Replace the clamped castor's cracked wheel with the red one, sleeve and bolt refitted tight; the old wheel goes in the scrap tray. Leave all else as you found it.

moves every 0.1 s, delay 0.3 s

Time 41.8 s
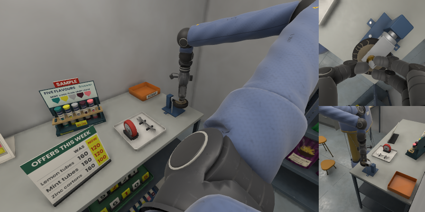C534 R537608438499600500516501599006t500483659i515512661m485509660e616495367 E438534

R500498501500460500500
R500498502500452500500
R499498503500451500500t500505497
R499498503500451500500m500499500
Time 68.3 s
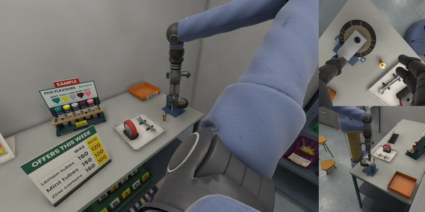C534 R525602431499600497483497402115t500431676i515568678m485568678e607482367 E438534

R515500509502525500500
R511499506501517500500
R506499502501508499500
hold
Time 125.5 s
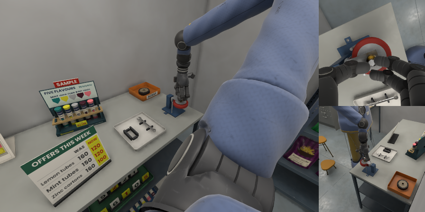C534 R534609438500600500520500402002t500485659i515513661m485506658e599469363 E438534

R500499501500550500500
R501499500500550500500
R502499500500550500500
R502499500500550500500
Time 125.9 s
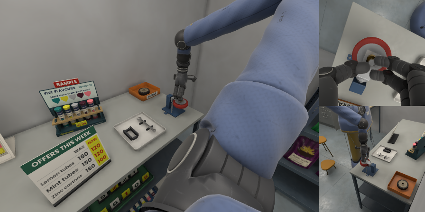C534 R534609439499600500448500414002t500485659i515513661m485506658e604477365 E438534

R502499499500550500500
R502499499500550500500
R502499498500550500500
R502499497501550500500
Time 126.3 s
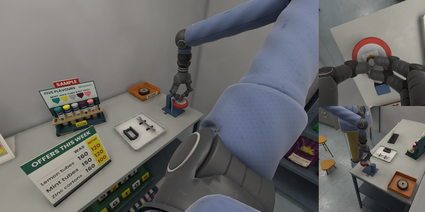C534 R535609440499600500404499473002t500485659i515513661m485506658e608483366 E438534

R502499497501549500500
R502499497500549500500
R501499496500548500500i500494497
R500499497500536500500t500503499i500497499e500505503
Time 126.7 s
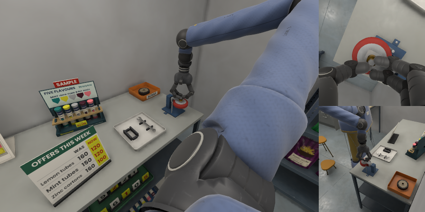C534 R537609440499600501411499546002t500485659i515513661m485506658e613489366 E438534

R499499498500518500500t500499500i500501500e496496501
R499499499500493500500t500498500i500502500m500502500
R498499501500468500500t500496500i500504500m500504500
R498499501500455500500t500495500i500505500m500505500
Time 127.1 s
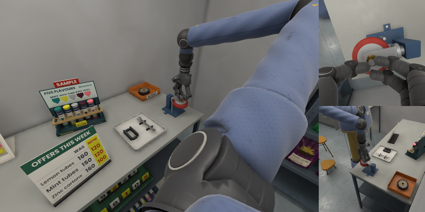C534 R538609439499600500458499591002t500485659i515513661m485506658e615493367 E438534

R498499501500452500500m500508501
R498498500500451500500m500507502
R497498500500450500500t500501500m500506502
R497498499500450500500i500500499e488486501
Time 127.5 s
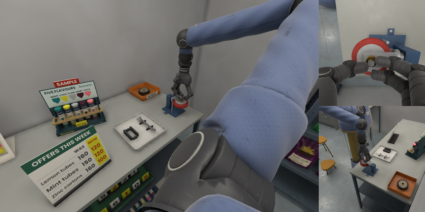C534 R537609440500600500429499571009t500481659i515516661m485509658e612489366 E438534

R496498498500450500500
R497498497500450500500
R498499497500450500500
R498499497500450500500
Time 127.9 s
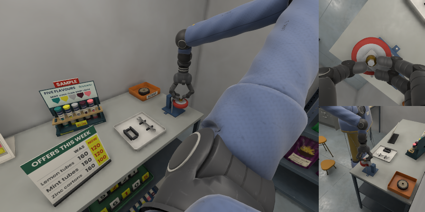C534 R536609440500600500400500504015t500480659i515518661m485516660e608482366 E438534

R498498496500449500500
R499498496500449500500
R499498496500450501500
R500498495500450501500
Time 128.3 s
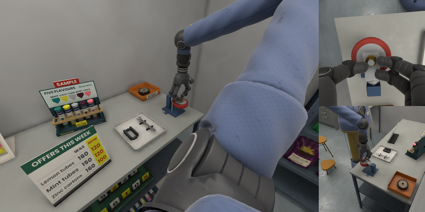C534 R534609439500600500424500434014t500481659i515518660m485517660e603476365 E438534

R501498495500450500500e485484497
R501498495500450500500
R501498496500449500500
R502498496500450500500
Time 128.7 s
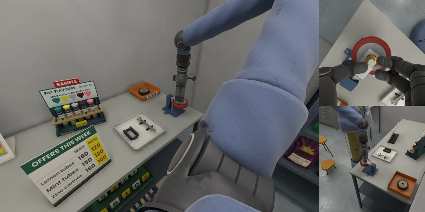C534 R534609438500600500491500400014t500481659i515518660m485517660e598469363 E438534

R504498497500450500500
R504499497500450501500
R504498497500450501500
R503498498500451500500
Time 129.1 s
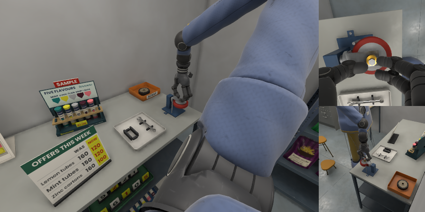C534 R534609437500600500562500421014t500481659i515518660m485517660e591461361 E438534

R503498499500451500500
R504498499500451500500
R504498500500450500500t500506499i500495500m500496500
R503498500500450500500
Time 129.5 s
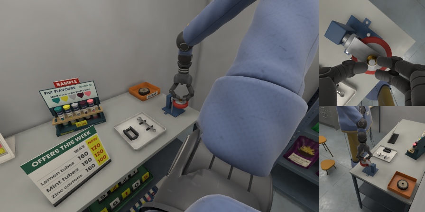C534 R536609436500600500599500485014t500481659i515518660m485517660e584455359 E438534

R503499501500451500500i500495500m500495500
R502498501500467501500t500499500i500495500m500495500
R502498500500487501500i500501500m500495500
Rm500495501
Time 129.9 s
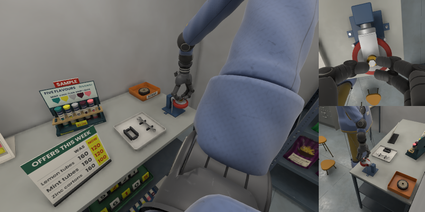C534 R537609437500600500583500556008t500485659i515515660m485514660e576449358 E438534

R500499498501500500500t500501499i500498499m500501500
Rt500504499i500496499m500500499
Rt500506498i500494498m500498498
R500498499500502500500t500506497i500494497m500497498
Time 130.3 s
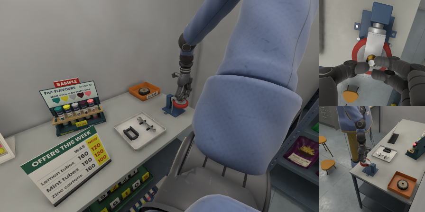C534 R538609437499600500563500578005t500484659i515514660m485509660e573448358 E438534

R500498498500517500500t500506497i500493497m500497499
R499499497500536500500i500492497m500498499
R498499497500547500500e518513506
R498499497500550500500
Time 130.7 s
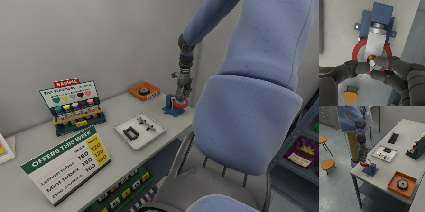C534 R538609437500600500563500577003t500485659i515513661m485508659e573448358 E438534

R497499497500550500500
R497499498500550500500
R497499498500550500500
R497499499500550500500
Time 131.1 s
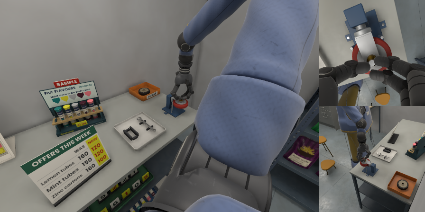C534 R537609437500600500597500525002t500485659i515513661m485506658e580452358 E438534

R497499499501550500500
R497499499501550500500
R498499500500550501500
R498499500500550501500
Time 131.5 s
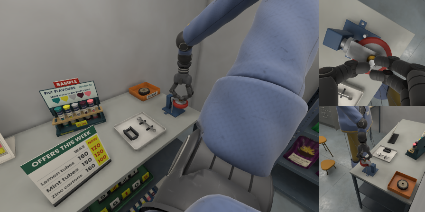C534 R535609437500600500588500452002t500485659i515513661m485506658e588458360 E438534

R498499501500550500500
R499499501500550500500
R499499501500550500500
R500499501500550500500
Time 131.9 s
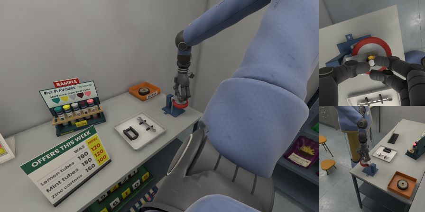C534 R534609437499600501531501405002t500485659i515513661m485506658e596465361 E438534

R500499501500549500500e509517508
R501499501500550500500
R501499500500550500500
R502499500500550500500
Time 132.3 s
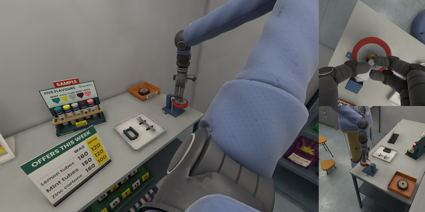C534 R534609439500600500458500409002t500485659i515513661m485506658e601473364 E438534

R502499499501550500500
R502499499501550500500
R502500498500550501500
R502500498500550501500
